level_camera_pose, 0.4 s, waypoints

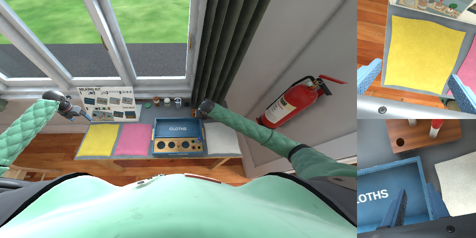R 170 756 486, -1 97 26, 100 0 1, 33. L -662 688 433, 0 100 0, 100 0 0, 110. Base. Head 0 57. Camera 901, 0 84 54, 100 0 0
R543689371499597526600500501033 L335672358500600500600500500110 B500500500 E500500

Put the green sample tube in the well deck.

R547692406500597525600500501036
